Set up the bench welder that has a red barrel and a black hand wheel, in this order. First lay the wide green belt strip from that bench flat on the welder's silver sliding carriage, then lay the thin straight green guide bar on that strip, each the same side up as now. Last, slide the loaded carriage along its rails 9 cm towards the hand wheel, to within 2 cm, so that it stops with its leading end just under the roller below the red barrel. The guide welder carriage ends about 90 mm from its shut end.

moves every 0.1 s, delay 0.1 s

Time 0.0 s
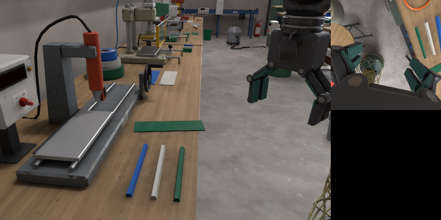C524 R557551372500600500440500580112e620413437

hold
R497502507
R492506518
R486509530
R482512538
R481514543
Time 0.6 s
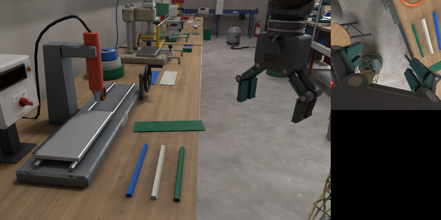C524 R551554384500600500440500580112e614413443

R480515544
R481515544
R480516545
R480516545500501500500
R480515545501502500500
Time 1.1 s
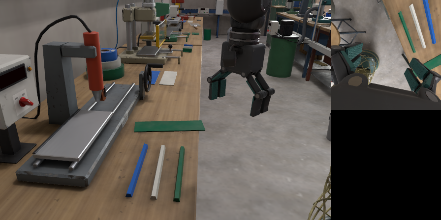C524 R540563408500600499440501580112e603415456

R480515545501505500500
R480515545500510500500
R480515544500512500500
R480515544501513501500
R480516544501513501500
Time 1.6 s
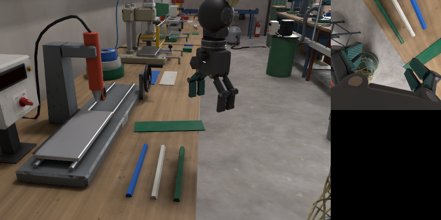C524 R528572433500600499455501589112e593419466

R480516544501513500500
R479517544501513500500
R479518544500513501500
R479518544500513501500
R480519543501514500500
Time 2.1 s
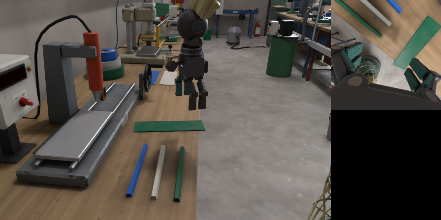C524 R516581457500600499478501598112e583425476

R480521542501513500500
R480522541501511501500
R483523538500507501500
R485523532
R490522523
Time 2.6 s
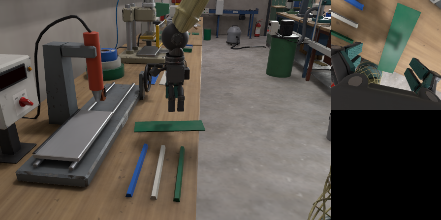C524 R506594478500600499494501600112e572436486

R493519513
R498513506
hold
R501500500
hold
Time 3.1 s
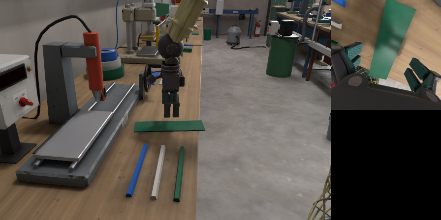C524 R504600482500600500494500600112e568440488

hold
hold
hold
hold
R501498499
hold
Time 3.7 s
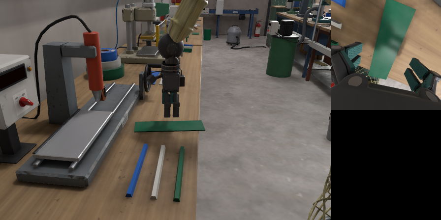C524 R504599482500600500494500600112e568440488

hold
R501501499500500500489
R500507500
R499514500500501500483
R499519500
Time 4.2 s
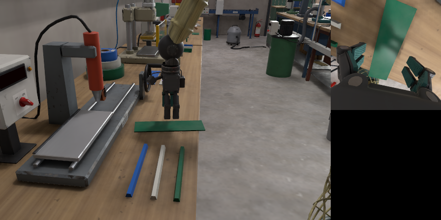C524 R504602482500600500495500600093e566442488

R499521500
R500520500
R500518500
R501513500
R501508499
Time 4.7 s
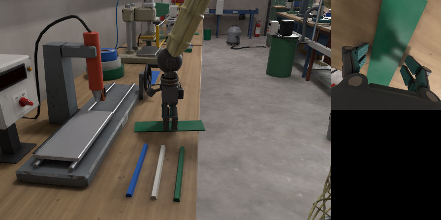C524 R504613482500600500495500600093e561450487

R501504499
hold
hold
R500499500500500500475
hold
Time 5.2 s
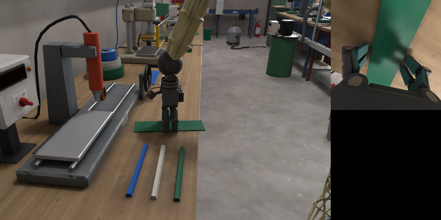C524 R504614482500600500495500600093e561451487

hold
hold
hold
hold
R500489498
R499478496500498500500
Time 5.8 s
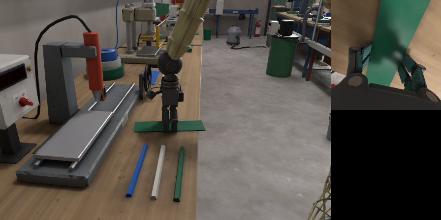C524 R504614482500600500495500600080e562449487

R497467491500491500500
R495461486500485500500
R491460481501483500500
R487464477501482500500
R482467474500482500500
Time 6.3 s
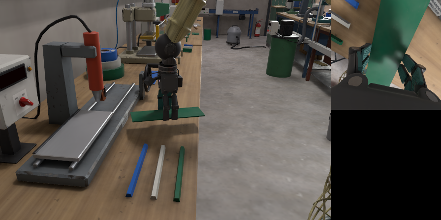C524 R500595475500600500473500596080e569439487

R479469473500482500500
R477472472500482500500
R475475471500482500500
R472478472499482500500
R470480473499482500500
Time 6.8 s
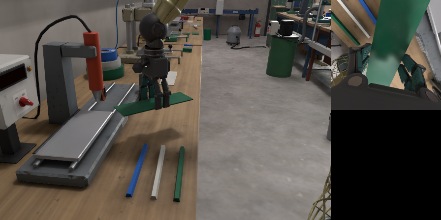C524 R488580460500600501442500581080e569439486

R467483475499483500500
R465485476500483501500
R463489477500482501500
R461492479500482501500
R459496484499482501500
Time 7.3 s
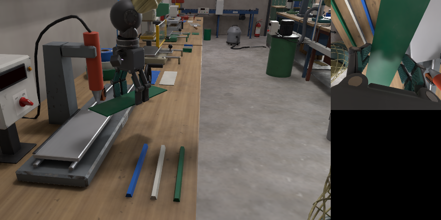C524 R469572446501600501418500557080e561450483

R457500487499482501500
R457505491499482501500
R457510494500482501500
R459516499500483501500
R461521503500484501500
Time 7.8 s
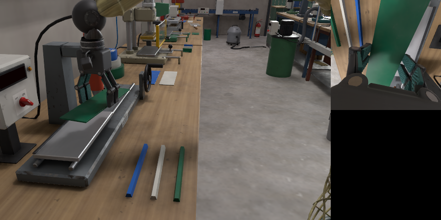C524 R446574441501600500403501526080e549475479

R466527507499490501500
R473531509
R484528507
R492521503
R498510500
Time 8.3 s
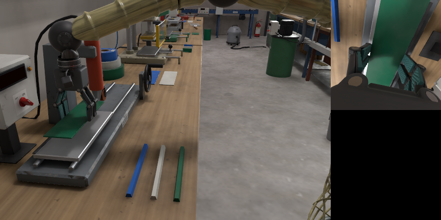C524 R432589444501600500401501514080e544501475

hold
R501499500
hold
hold
hold
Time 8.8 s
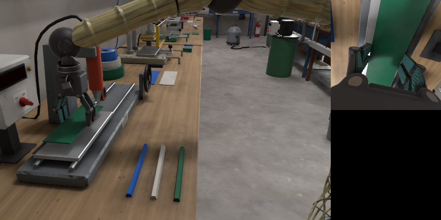C524 R431591444500600500401500514080e543501474

R502504499
R503509499500499501500
R502512499
R501510500
R501508499
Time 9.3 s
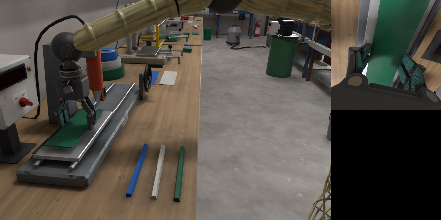C524 R432595444500600500401500513080e543503474

R501505499
R501502500
R501501500500500500513
hold
hold
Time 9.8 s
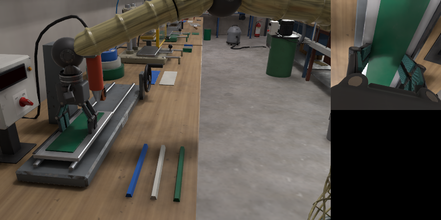C524 R432597444500600500401500513089e543505474

hold
hold
hold
hold
R506490498
R512480495
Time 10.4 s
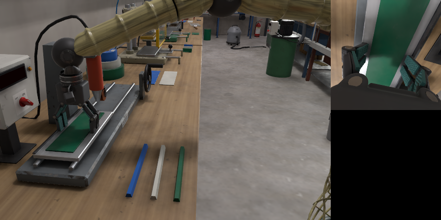C524 R432597444500600500401500513093e543502475

R523474490
R534476486500500500497
R541479483500500500497
R545483482e516449508
R547488481501500499492
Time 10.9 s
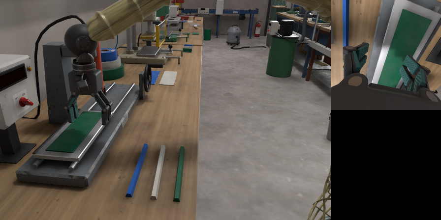C524 R450585437499600500401499513090e550473479

R548492481501500499484
R549496480
R549500480500499498491
R548503481
R547505480500500499491
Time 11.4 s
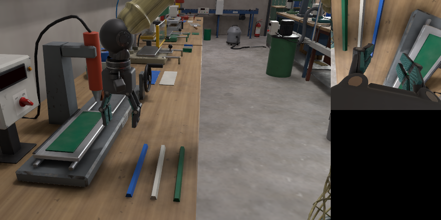C524 R474584428499600500401499513065e559455477

R547507479
R547509479500499499496
R546512479
R544514480
R539517483
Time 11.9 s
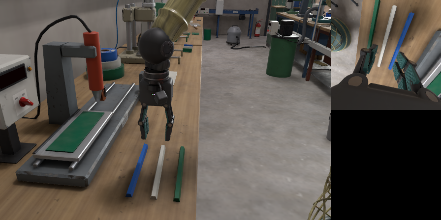C524 R499589417499600500401499512052e567446468

R532518486
R521518491
R511516495
R504510498
R501504499
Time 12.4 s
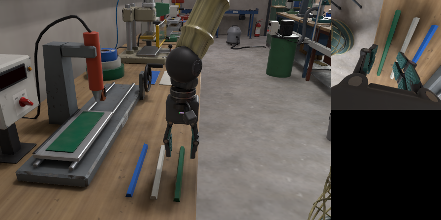C524 R511598412500600500401500512052e568447461

hold
hold
hold
hold
hold
hold
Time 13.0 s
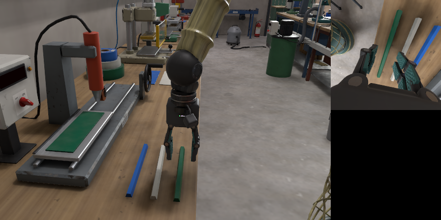C524 R511599412500600500401500512052e567447461

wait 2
R499509501500500500482
R498518502500500500478
R498524502
R499523501
R501518501
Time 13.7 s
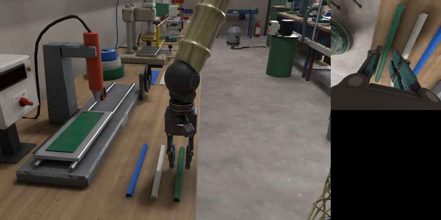C524 R510608413500600500401500512030e564454459

R501511500
R501506500
hold
R500500500
R500500500500500500470
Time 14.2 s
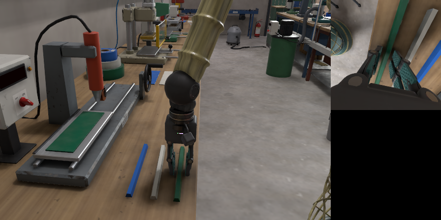C524 R510612413500600500401500512030e563456458

hold
hold
hold
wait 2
R497489501
R492479503
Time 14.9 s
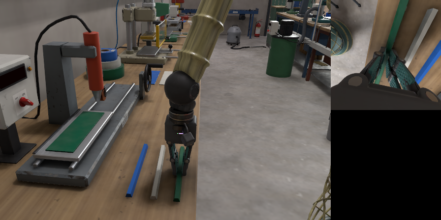C524 R510611413500600500401500512012e563455459

R482473507
R472473511
R463474514500500500500
R457476516
R456478517
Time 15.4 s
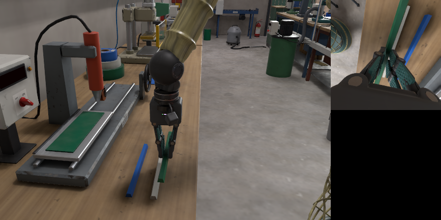C524 R493596419500600500401500512012e561453469

R456479517
R456479518
R455479518
R455479518
R455480518
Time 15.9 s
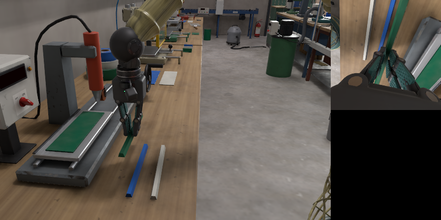C524 R471586428501600500401501512012e556461477

R454483519500501501500
R454488519
R453495519
R453502519
R458511517
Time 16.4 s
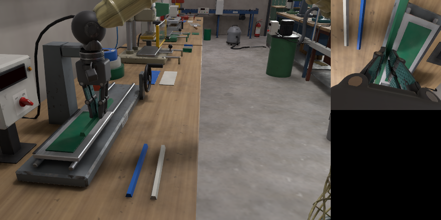C524 R446579438501600500401501512012e548479478

R465516514500501501500
R477518509
R488516505
R496509501
R500503499
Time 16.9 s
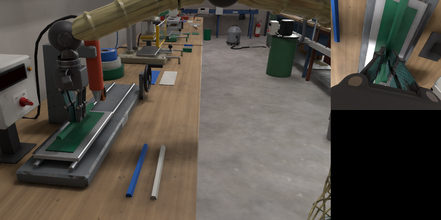C524 R432588443501600500401501513012e544499475

hold
hold
hold
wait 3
R501498499
hold
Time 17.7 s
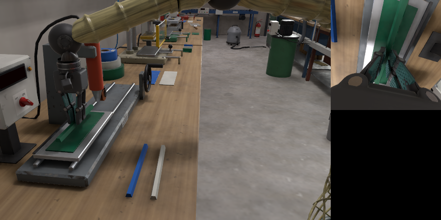C524 R432588443500600500401500513012e544499474

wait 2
R501504499
R501509499
R501512499
R501511500
R501507500
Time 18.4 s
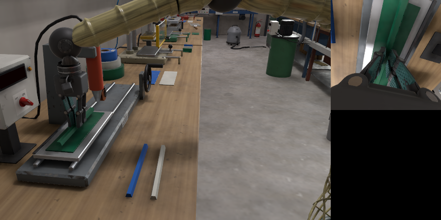C524 R432592443500600500401500513012e543502474

R501503500
R501501500
R501501500500500501514
hold
R501500499500500500500
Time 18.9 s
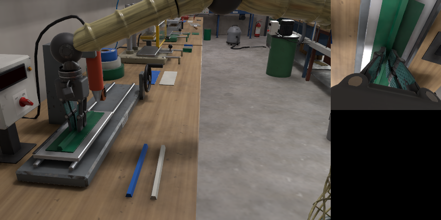C524 R432594443500600500401500513024e543502474

hold
hold
hold
R500488499
R500479495500500501506
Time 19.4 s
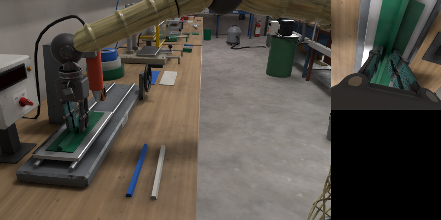C524 R432593443500600500401500513026e544501474

R500477482499500506500
R501482469498500511500
R500488460497500515500
R499495455497501517482
R499499454496501517500
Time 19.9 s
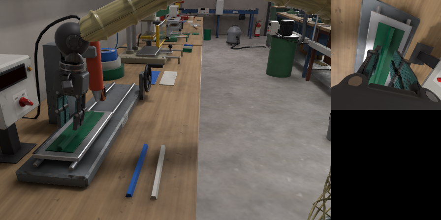C524 R431585426479598496403480514031e548485469

R498500453497501514500
R497499453498501508500
R496500453
R495507456500500501500
R496515462
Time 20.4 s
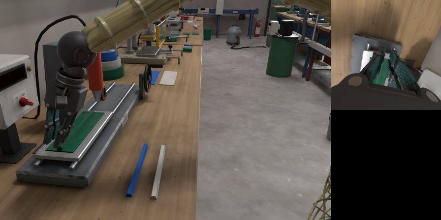C524 R430586402467594493407468516014e551489454

R498525476
R500530492
R501525505
R502515512
R503506514
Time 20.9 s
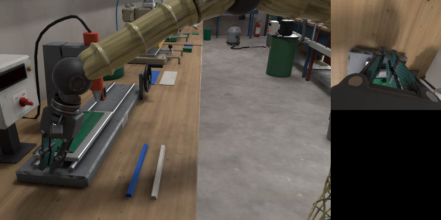C524 R429599398466594493407468516014e550500450

R504500514
R503498516
R503499520
R504499525e497486519
R504499529
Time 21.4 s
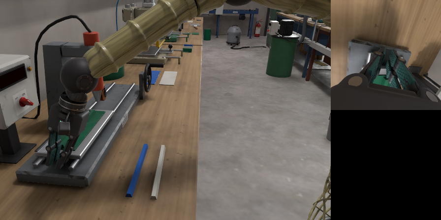C524 R431599405466594493407467516014e549493456

R504499530
R504499529
R504499526
R504499522
R503499519
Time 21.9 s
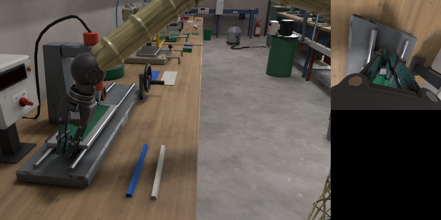C524 R432599418466594492407467516014e548486465

R503499518
R502499515
R502499512
hold
hold
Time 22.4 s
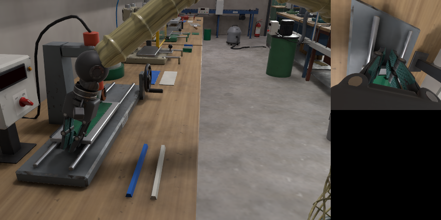C524 R433599423466594492407468516014e548484468

R501499504
hold
R501499503
R500494495
R499487488501500500503
R499472487
R501458492500500500540
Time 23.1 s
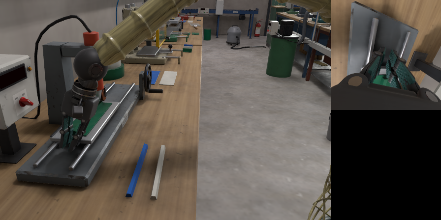C524 R432595420466594493407468516018e549482466

R506449494500500500540
R512448491500500500540
R516452488500500500540
R517458488500500500540
R515468490501500499531
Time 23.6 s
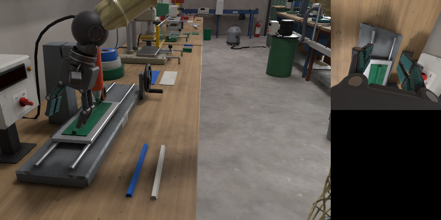C524 R437570415465594493407467516092e556463467

R512477493
R507489495
R502496498500500500500
hold
hold
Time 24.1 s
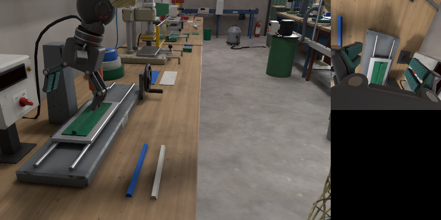C524 R442562413466594493407467516112e559458466

hold
hold
hold
hold
hold
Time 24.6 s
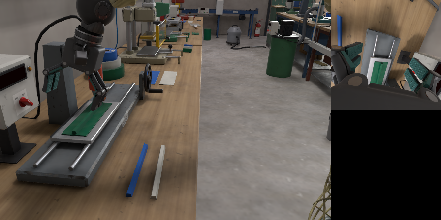C524 R441562413466594493407467516112e559458466

hold
hold
hold
hold
hold
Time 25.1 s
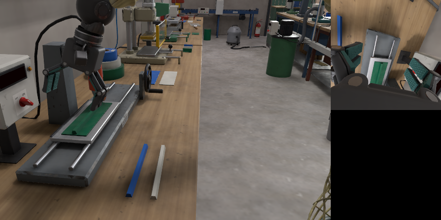C524 R441562413466594493407467516112e559458466

done
